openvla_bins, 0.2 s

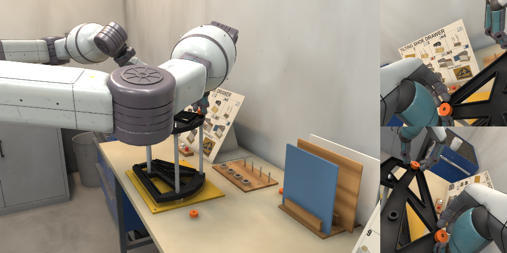R 37 -64 1103, 2 96 29, -29 -27 92, 27, tips 21 34 153, 34 82 155, 9 82 154. L -158 -93 1208, 2 96 28, -67 22 -71, 27, tips 21 -35 153, 34 -82 154, 9 -82 154. Base. Camera 547, -1 -95 -30

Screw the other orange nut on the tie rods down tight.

128 129 128 128 83 114 46 128 130 128 128 125 128 128 125 128 129 129 128 127 84 114 47 128 125 128 128 130 128 128 131 128 128 128 128
